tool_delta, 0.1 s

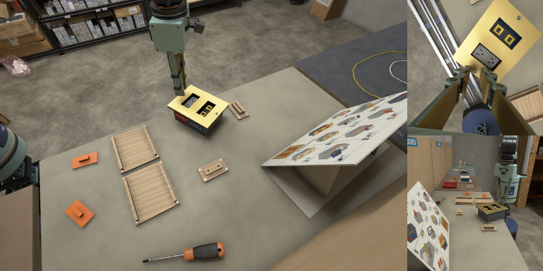R -88 455 532, 0 100 0, -10 0 -99, 24. Base. Camera 570, -1 82 57, 100 1 0

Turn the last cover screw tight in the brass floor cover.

R499501501500500501490 B500500500
